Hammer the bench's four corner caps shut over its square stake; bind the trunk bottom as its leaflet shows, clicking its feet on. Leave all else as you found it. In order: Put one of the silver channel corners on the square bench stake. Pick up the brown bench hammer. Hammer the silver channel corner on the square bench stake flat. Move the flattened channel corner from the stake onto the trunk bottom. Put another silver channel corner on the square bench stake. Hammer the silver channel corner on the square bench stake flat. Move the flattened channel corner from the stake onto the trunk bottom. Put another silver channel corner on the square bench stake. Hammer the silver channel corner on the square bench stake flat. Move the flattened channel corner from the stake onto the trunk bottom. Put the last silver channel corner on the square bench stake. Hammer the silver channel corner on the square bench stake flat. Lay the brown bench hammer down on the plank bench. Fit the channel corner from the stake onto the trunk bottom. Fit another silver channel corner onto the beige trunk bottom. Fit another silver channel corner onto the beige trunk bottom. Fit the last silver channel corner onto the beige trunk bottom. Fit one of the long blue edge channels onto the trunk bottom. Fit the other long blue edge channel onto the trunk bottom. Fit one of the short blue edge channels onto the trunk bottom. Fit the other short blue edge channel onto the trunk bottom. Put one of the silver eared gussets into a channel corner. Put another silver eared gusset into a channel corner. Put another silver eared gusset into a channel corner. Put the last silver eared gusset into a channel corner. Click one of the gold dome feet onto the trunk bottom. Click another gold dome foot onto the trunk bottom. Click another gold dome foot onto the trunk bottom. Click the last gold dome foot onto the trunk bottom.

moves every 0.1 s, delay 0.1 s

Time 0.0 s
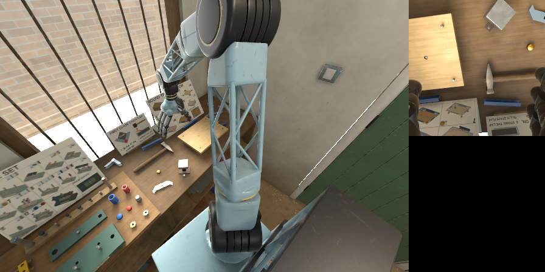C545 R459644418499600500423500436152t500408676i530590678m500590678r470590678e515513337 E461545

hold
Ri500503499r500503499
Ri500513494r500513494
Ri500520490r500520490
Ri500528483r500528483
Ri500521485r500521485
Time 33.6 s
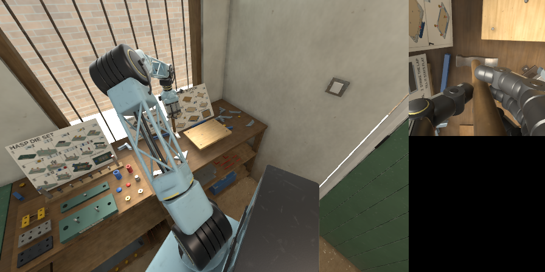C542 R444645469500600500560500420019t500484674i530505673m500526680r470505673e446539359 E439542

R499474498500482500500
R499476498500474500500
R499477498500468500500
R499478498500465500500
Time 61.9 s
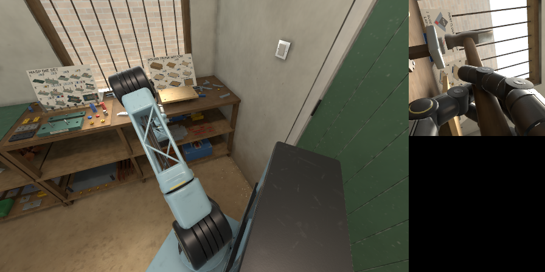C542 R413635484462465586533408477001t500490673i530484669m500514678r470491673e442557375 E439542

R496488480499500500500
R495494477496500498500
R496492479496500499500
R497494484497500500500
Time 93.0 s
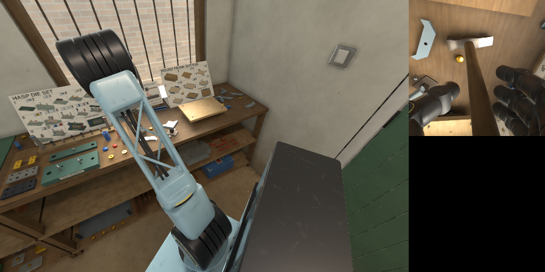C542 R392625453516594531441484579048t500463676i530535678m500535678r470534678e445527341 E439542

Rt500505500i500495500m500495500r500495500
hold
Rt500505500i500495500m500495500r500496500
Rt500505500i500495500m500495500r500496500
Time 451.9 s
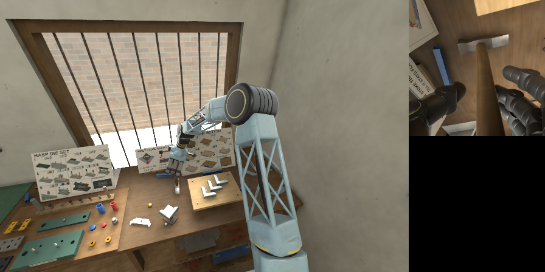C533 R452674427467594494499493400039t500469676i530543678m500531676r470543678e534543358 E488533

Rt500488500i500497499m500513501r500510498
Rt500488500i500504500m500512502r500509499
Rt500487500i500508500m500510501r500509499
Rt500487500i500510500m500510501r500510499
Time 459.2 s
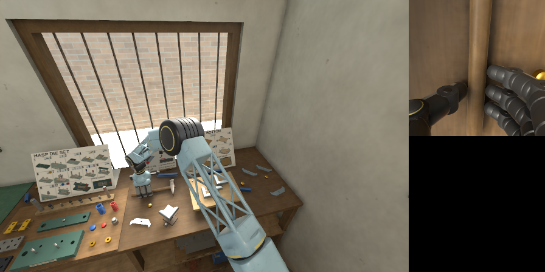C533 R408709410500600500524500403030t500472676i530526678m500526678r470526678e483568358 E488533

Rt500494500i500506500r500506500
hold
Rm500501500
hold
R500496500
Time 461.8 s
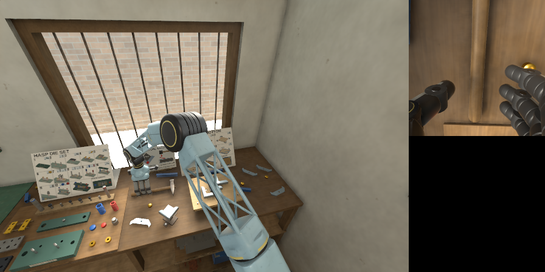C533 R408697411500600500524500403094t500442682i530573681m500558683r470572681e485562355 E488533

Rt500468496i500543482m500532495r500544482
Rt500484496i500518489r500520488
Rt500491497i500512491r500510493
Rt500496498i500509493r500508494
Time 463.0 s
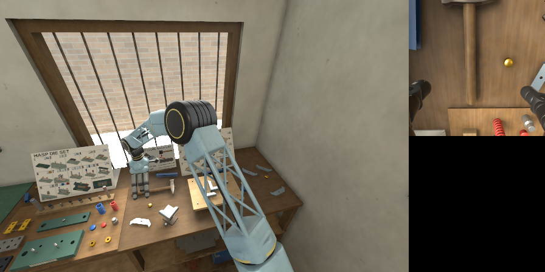C533 R414677405499600500516500401125t500424677i530625656m500572678r470625657e494547347 E488533

R533488471500514499500t500506499m500489500
R535495469499515500500t500507500m500489500e515472474
R536498470499516500500t500508500m500490500
R536499469499517499500t500508500m500495500
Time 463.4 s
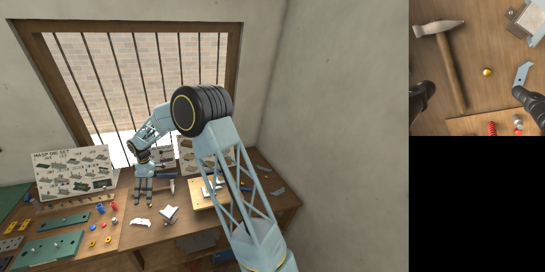C533 R429674393499600501494500400105t500431676i530625656m500559678r470625657e501534335 E488533

R536499469499517499500t500509500m500497500
R536500469499516500500t500509500
R536499469500516500500t500500501i500499501m500494500
R535500468500515499500t500508500i500496504m500480498r500497503
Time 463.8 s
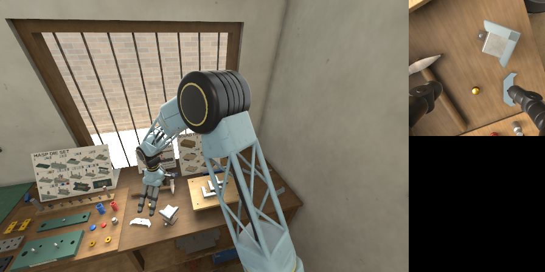C533 R442674382499600500473500404094t500439676i530625656m500556678r470625657e506527328 E488533

R535500469499514499500t500500499i500500501m500501500r500499500
R535502470499513499500t500504499i500501499m500506500r500500499
R533504472499511500500t500503500m500508501r500502498
R523510479499508500500t500502500i500502498m500504500
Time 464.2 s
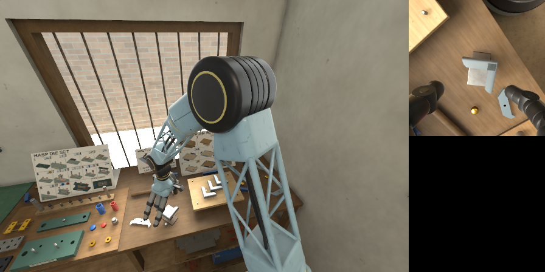C533 R458675368499600500453500412088t500442676i530622660m500553678r470624657e514519316 E488533

R513514489i500503497
R505511497499502499500
R501504499i500504496
Ri500503497
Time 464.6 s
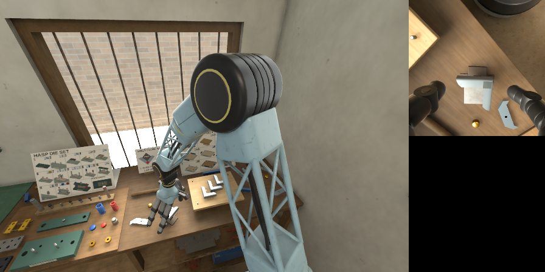C533 R462679365500600500449500414089t500443676i530621660m500555678r470625657e514519316 E488533

R500500500
hold
Ri500503497
R499505501
R498515502
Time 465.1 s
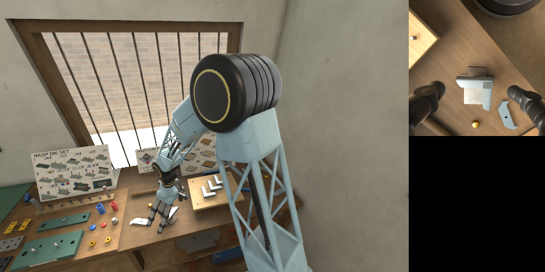C533 R461679365500600500449500414089t500443676i530620661m500555678r470625657e514519317 E488533

R497524504i500503497
R496527504
R496524504501499500500i500503497
R498519502i500507494
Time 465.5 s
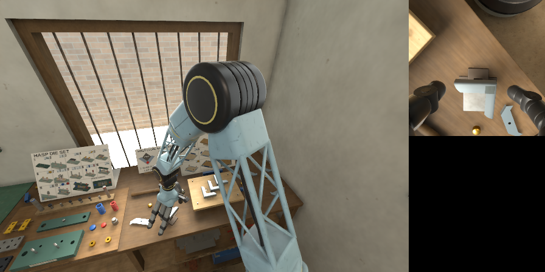C533 R460688367500600499449499414089t500443676i530618663m500555678r470625657e508525324 E488533

R499515501e489507507
R500513500i500507493e491506506
R500509500i500503497e494505504
R501504500i500502498e498502502
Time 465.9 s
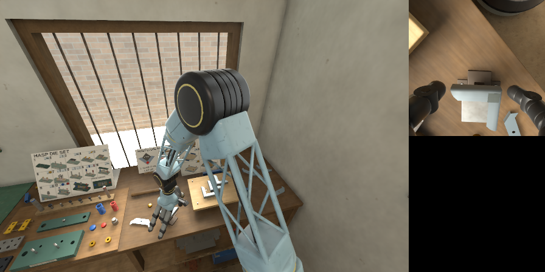C533 R460695367500600500450500414089t500443676i530623659m500555678r470625657e504527327 E488533

Rt500503500i500503498m500497500
Rt500507500m500493500
Rt500510500m500490500
Rt500501500i500501499m500498500
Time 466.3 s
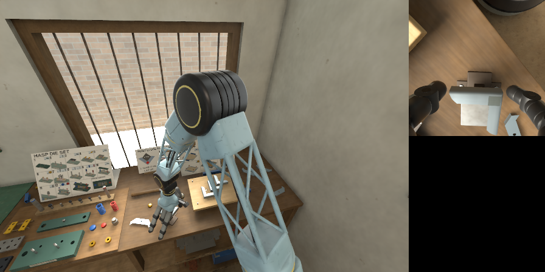C533 R460696367500600500450500414081t500447676i530624658m500551678r470625657e504527327 E488533

Rt500505500i500497503m500493500r500496503
Rt500501500i500501500m500498500r500500501
Rt500505499i500498502m500493499r500498502
Rt500507499i500495504m500490498r500495505
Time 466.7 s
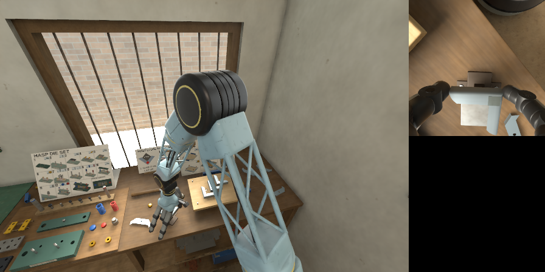C533 R460696367500600500450500414074t500450676i530624658m500547678r470623658e504527327 E488533

R500500498t500508499i500491507m500488498r500492506
R501500494t500509499i500492507m500487498r500492506
R503500490i500492506r500492506
R504499488i500492505r500492505
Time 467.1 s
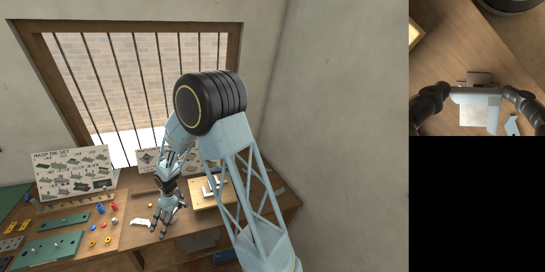C533 R460696366500600500450500414071t500451676i530616664m500545678r470616664e504527326 E488533

R504499486i500492505r500492505
R504498483i500492505r500492505
R504490484i500492505r500492505
R502476492i500492504r500492505
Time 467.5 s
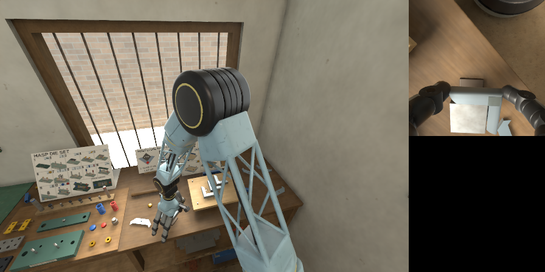C533 R461695360500600500450500414071t500451676i530606671m500545678r470607670e505525323 E488533

R501460501499502500500i500495502r500493504
R501450508499505500500i500496502r500496502
R501448515500513500500i500496502
R501453523500524500500
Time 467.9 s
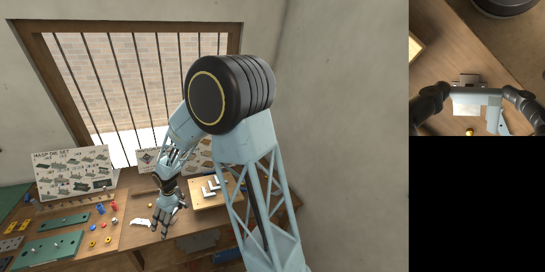C533 R462681360500600500447500415071t500451676i530598675m500545678r470598675e513518314 E488533

R501463530499532500500r500498500
R502474536499535500500e498500498
R503485538500536499500i500499500r500498501
R502493537500536499500
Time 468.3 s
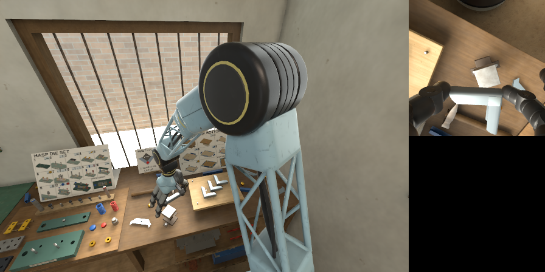C533 R463664373499600500415499448071t500451676i530595676m500545678r470595676e516516309 E488533

R502497537500536499500
R503499536501535500500
R503500536501535500500
R503500535501535500500
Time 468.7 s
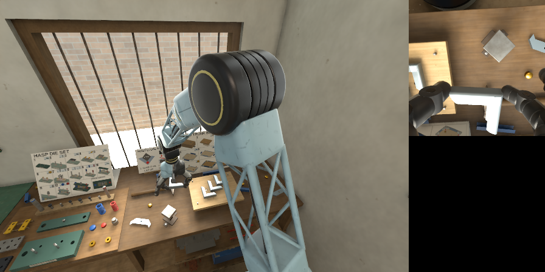C533 R463663386500600500400500491071t500451676i530594676m500545678r470595677e513518314 E488533

R503500535501535500500
R502501535501535500500
R503503535500536500500
R503507536500536500500
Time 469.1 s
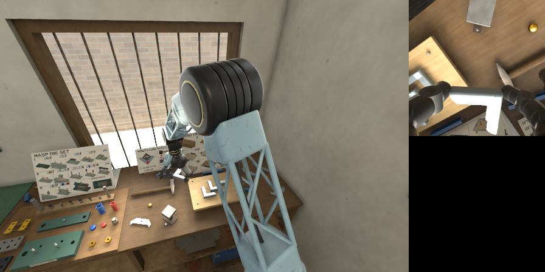C533 R464663401500600500409500541071t500451676i530594676m500545678r470595677e507523320 E488533

R503514535501535500500e478519519
R502522532501535500500
R501532528501534500500
R502540523501533500500
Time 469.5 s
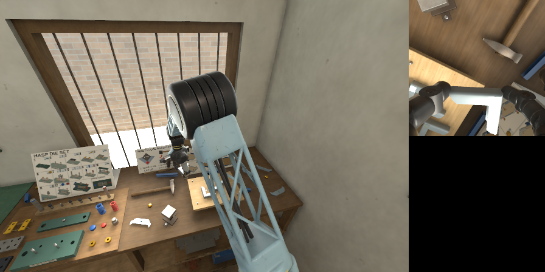C533 R465670417500600499446501584071t500451676i530594676m500545678r470595677e496534331 E488533

R501547516501526500500
R501550509501514500500
R500546504
R501536501
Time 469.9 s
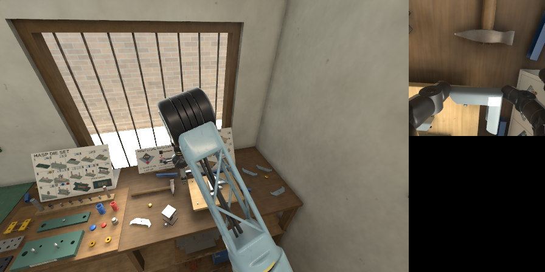C533 R466689423500600499475501597071t500451676i530594676m500545678r470595677e489545341 E488533

R500522499
hold
R500501500
hold
